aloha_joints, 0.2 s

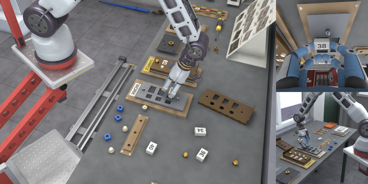R joints 60 45 102 3 50 94, 511 -418 57, -12 28 -95, -92 -40 0, 34, tips 18 -25 147, 18 25 147, -18 7 142, -18 -7 142. Torso joints 459. Base. Camera -115 -864 830, 49 49 -72, 71 -70 1
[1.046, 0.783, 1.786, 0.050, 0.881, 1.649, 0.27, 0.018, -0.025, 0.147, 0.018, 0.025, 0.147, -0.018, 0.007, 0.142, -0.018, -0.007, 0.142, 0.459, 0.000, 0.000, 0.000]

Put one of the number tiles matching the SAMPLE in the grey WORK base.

[1.044, 0.787, 1.786, 0.049, 0.878, 1.647, 0.16, 0.018, -0.011, 0.143, 0.018, 0.006, 0.141, -0.018, 0.006, 0.141, -0.018, -0.006, 0.141, 0.459, 0.000, 0.000, 0.000]
